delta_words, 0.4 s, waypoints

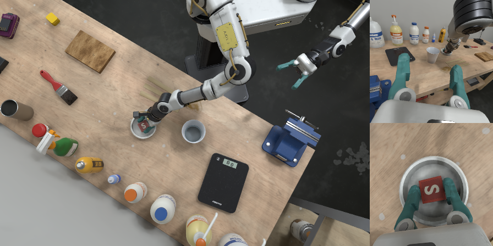R -185 1072 174, -57 75 -33, -50 0 86, 40. L 360 826 306, -83 7 -55, -54 11 84, 72. Camera 1096, 0 99 17, 100 0 0

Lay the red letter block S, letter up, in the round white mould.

R up 1 tipaway 0 open 11 L right 0 tipaway 0
